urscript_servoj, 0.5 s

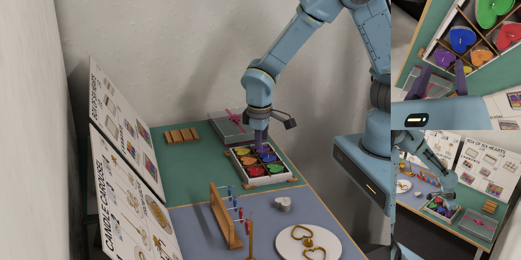R joints -30 30 -41 127 24 40 -9, 453 -15 55, 0 0 -100, 60 80 0, 49. Torso joints 467. Camera 878 1159 745, -18 -87 -46, -97 23 -4
servoj([-0.5231, 0.5258, -0.7072, 2.2091, 0.4241, 0.7005, -0.1630])
rq_move(82)
set_torso([0.467])

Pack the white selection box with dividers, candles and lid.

servoj([-0.2113, 0.4598, -0.6298, 2.1062, 0.1972, 0.8180, -0.7492])
rq_move(64)
